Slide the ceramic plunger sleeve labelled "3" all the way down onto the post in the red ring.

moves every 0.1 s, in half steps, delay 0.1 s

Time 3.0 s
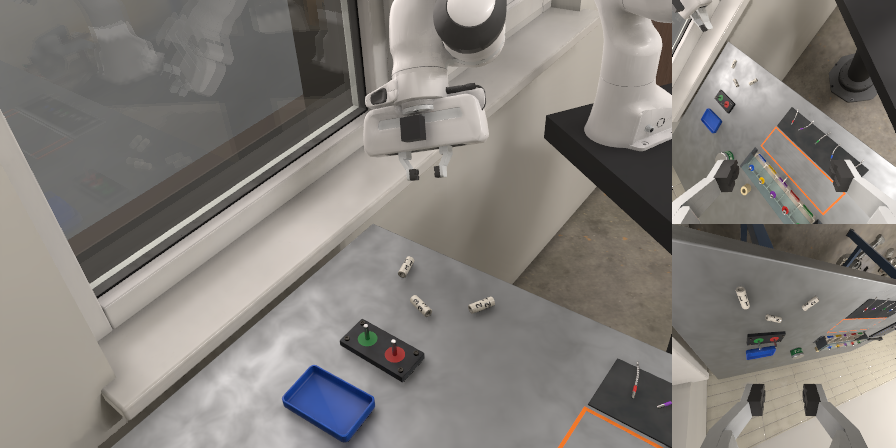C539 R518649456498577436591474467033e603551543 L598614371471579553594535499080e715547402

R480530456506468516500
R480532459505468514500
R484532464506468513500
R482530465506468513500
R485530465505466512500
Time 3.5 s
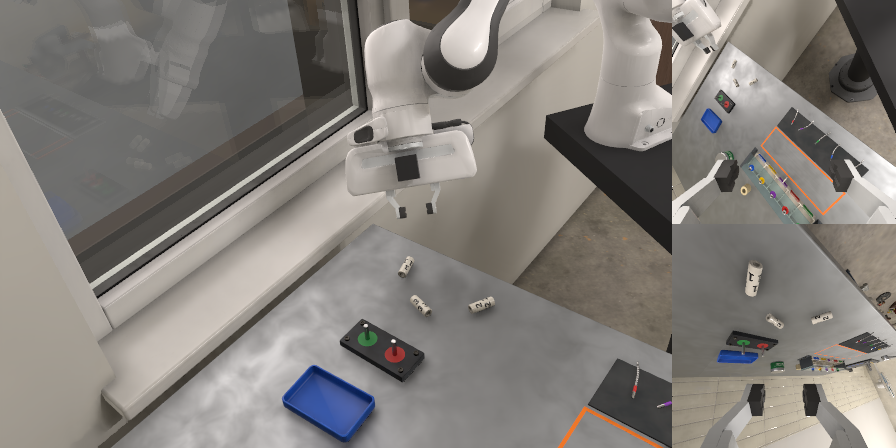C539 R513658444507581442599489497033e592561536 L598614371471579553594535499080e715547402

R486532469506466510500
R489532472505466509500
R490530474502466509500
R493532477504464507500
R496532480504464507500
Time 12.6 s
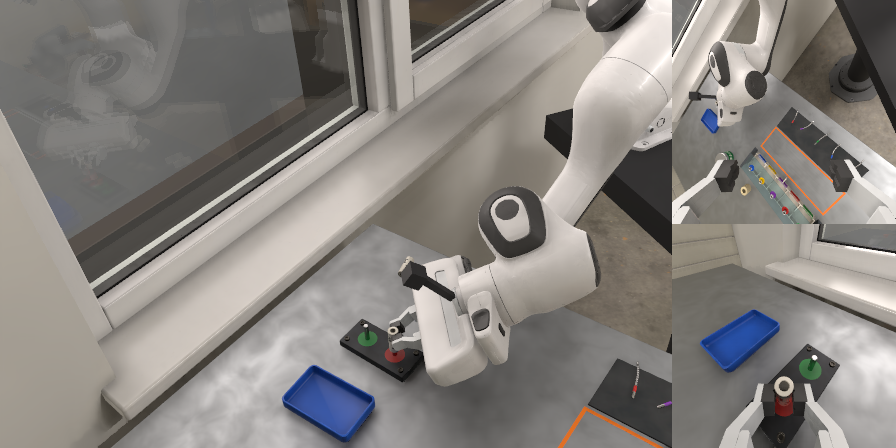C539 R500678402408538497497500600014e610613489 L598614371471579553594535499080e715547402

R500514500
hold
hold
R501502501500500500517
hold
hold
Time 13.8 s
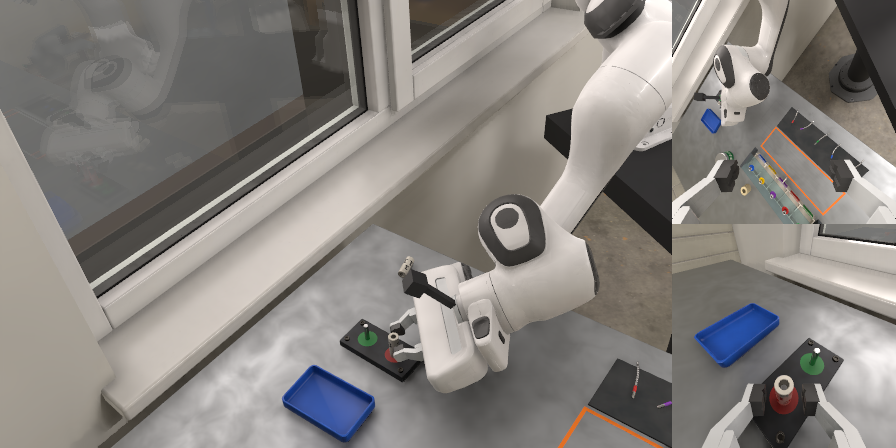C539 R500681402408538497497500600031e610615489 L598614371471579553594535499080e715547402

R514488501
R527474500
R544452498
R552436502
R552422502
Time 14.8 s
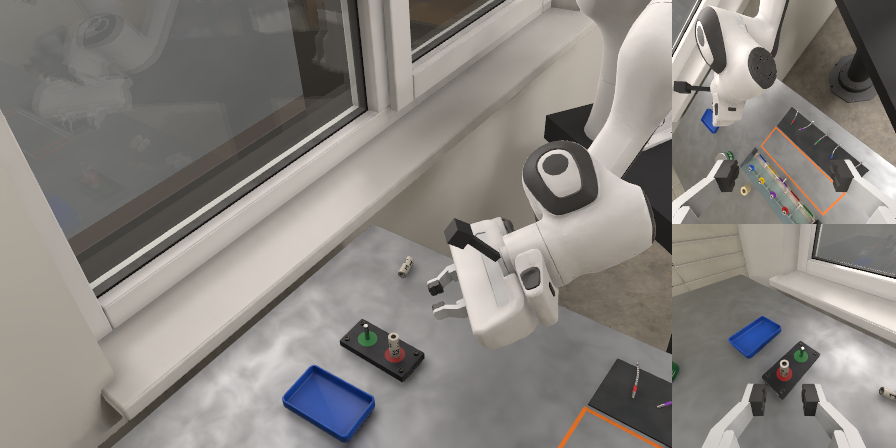C539 R514661403408538497496500600031e624595490 L598614371471579553594535499080e715547402

hold
hold
hold
hold
hold
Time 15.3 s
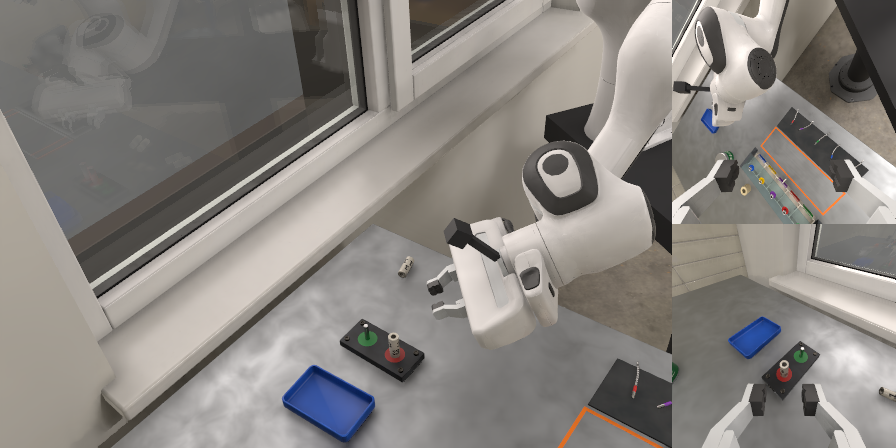C539 R514661403408538497497500600031e624595490 L598614371471579553594535499080e715547402

hold
hold
hold
hold
hold
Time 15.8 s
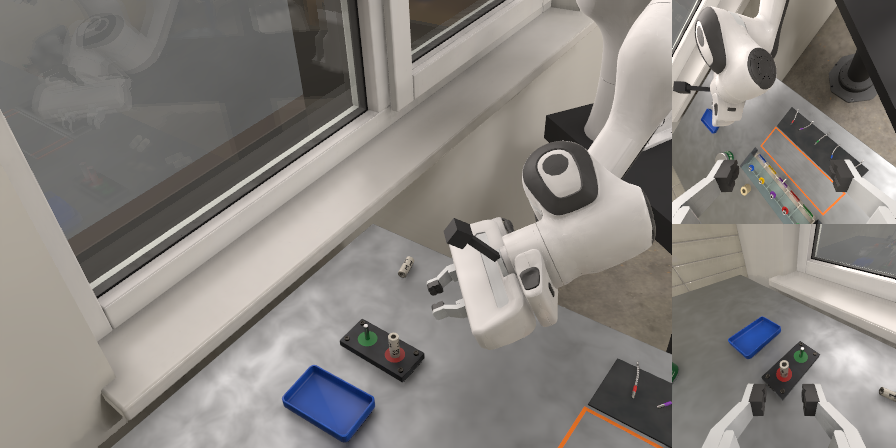C539 R514661403408538497497500600031e624595490 L598614371471579553594535499080e715547402

done
